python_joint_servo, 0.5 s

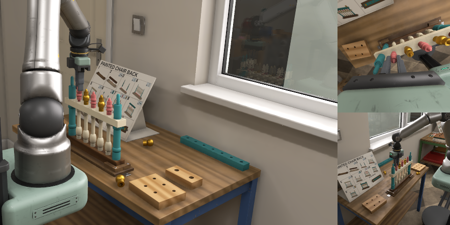R joints -61 25 -18 99 9 58 54, 392 370 251, 0 0 -100, -25 -97 0, 16. Torso joints 491. Base. Camera -441 -921 657, 68 66 -31, 71 -70 7
arm.servo_j([-1.060, 0.428, -0.322, 1.723, 0.157, 1.018, 0.938])
arm.gripper.move(0.016)
torso.move(0.491)
base.move(0.000, 0.000, 0.000)

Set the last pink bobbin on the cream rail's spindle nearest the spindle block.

arm.servo_j([-1.058, 0.436, -0.320, 1.733, 0.161, 0.999, 0.936])
arm.gripper.move(0.000)
